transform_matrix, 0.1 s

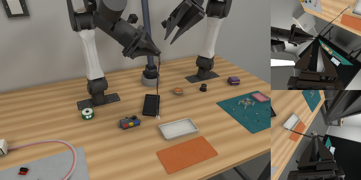R 300 -137 321, 42 70 -57, 22 54 82, 9. L 270 -78 344, 55 -69 -47, 41 72 -57, 21. Camera 768 -393 552, -76 30 -58, 37 93 0
right matrix: -0.882 0.216 0.418 0.300 0.465 0.535 0.705 -0.137 -0.072 0.817 -0.573 0.321; gripper: 0.009
left matrix: -0.729 0.407 0.551 0.270 -0.120 0.716 -0.688 -0.078 -0.674 -0.568 -0.472 0.344; gripper: 0.021

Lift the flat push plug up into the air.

right matrix: -0.882 0.217 0.418 0.300 0.466 0.535 0.705 -0.137 -0.070 0.816 -0.573 0.321; gripper: 0.000
